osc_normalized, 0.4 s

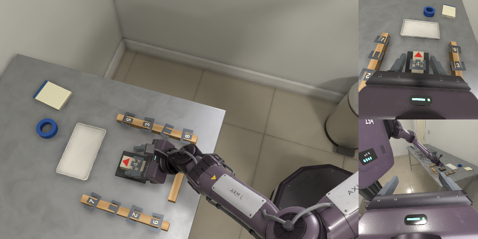R 341 -82 411, -27 94 -22, 96 29 5, 110. L 491 630 65, 62 50 -61, 63 -78 0, 66. Camera 130 712 1043, 36 -24 -90, -58 -81 -1

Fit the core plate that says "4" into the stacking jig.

[-0.002, -0.001, 0.000, 0.000, 0.000, 0.000, -1.00, -0.189, -0.167, 0.358, 0.000, 0.000, 0.000, -0.20]
